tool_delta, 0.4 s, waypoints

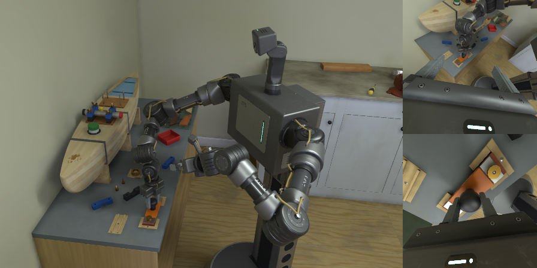R -188 1212 1342, 0 100 0, 65 0 76, 44. L -20 786 1080, -38 57 73, 89 3 45, 110. Base. Camera 1273, 2 52 85, 100 -4 0

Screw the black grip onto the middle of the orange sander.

R500500500500500603490 L500500500 B500500500
